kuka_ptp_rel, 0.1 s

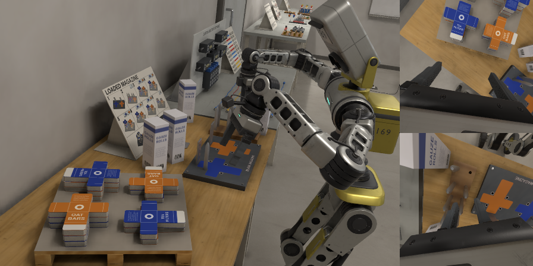R joints 101 65 -93 107 -83 95 -161, 415 -306 180, 0 0 -100, -40 92 0, 36. L joints 79 77 -51 116 -99 104 -126, 416 382 266, 35 13 -93, 34 -94 0, 110. Torso joints 430. Base. Camera 358 1423 771, 13 -91 -40, -98 -18 9

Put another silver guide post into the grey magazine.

R: PTP_REL {A1 -0.67, A2 0.19, A3 -0.27, A4 0.24, A5 -0.54, A6 -0.75, A7 0.00}
